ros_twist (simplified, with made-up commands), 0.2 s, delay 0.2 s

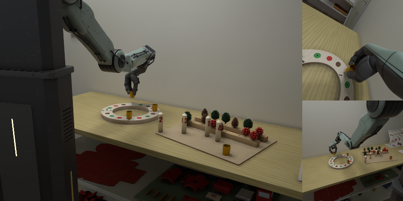R 778 -6 98, -1 0 -100, 63 77 -1, 21, tips 19 36 149, 31 75 150, 8 76 149, -13 51 68. Base. Camera -813 -559 506, 93 26 -26, 27 -96 1

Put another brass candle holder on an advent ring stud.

twist: {linear: {x: -0.003, y: 0.003, z: -0.007}, angular: {x: 0.00, y: 0.00, z: 0.00}}
gripper: {position: 0.006}
thumb: {thumb_x: 0.000, thumb_y: 0.000, thumb_z: 0.000}
index: {index_x: 0.000, index_y: 0.000, index_z: 0.000}
middle: {middle_x: 0.000, middle_y: 0.000, middle_z: 0.000}
ring: {ring_x: 0.000, ring_y: 0.000, ring_z: 0.000}
cmd_vel: {linear: {x: 0.000, y: 0.000}, angular: {z: 0.00}}
